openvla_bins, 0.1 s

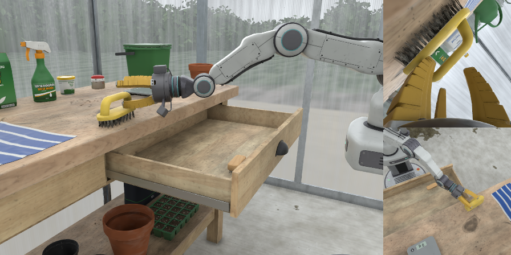R -207 -112 941, -100 5 6, -7 -23 -97, 67. Camera 411, 1 -96 -28

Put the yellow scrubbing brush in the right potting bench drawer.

136 125 139 128 132 129 168
